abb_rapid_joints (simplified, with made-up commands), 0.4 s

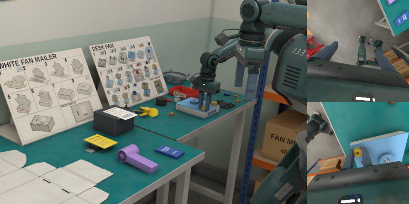R joints 53 94 -78 120 -100 68 158, 301 -428 48, -1 0 -100, 77 -64 0, 22. L joints -18 125 44 121 -51 89 -130, 329 256 345, 0 0 -100, 0 -100 0, 110. Torso joints 393. Base. Camera 639 1371 679, -6 -94 -33, -100 4 8
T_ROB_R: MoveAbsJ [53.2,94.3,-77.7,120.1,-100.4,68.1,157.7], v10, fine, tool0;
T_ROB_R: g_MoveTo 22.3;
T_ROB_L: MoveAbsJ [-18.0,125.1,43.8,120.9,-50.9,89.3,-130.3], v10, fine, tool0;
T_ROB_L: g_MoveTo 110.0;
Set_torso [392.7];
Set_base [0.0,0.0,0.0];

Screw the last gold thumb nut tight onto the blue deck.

T_ROB_R: MoveAbsJ [53.1,94.3,-77.6,120.1,-100.5,68.2,160.7], v10, fine, tool0;
T_ROB_R: g_MoveTo 37.8;
Set_base [-0.1,0.0,0.0];
